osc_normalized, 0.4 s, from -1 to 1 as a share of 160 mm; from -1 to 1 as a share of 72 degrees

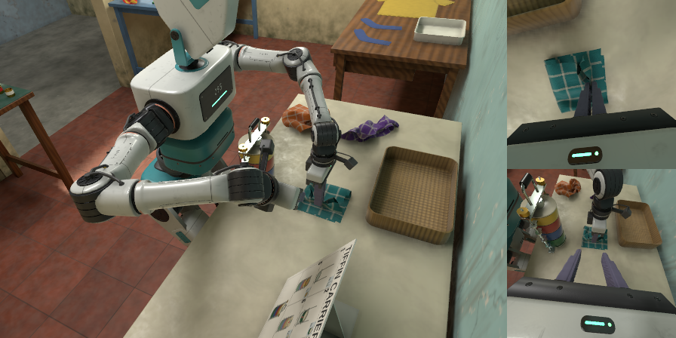R 467 -256 228, 8 70 -71, 99 -11 0, 50. L 504 -75 31, 0 0 -100, -9 -100 0, 4. Base. Camera 661 -837 855, -33 67 -66, 92 39 -6

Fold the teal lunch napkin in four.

[0.000, 0.000, 0.000, 0.000, 0.000, 0.000, 0.22, -0.005, -0.030, -0.001, 0.000, 0.000, 0.000, 0.77, 0.000, 0.000, 0.000]
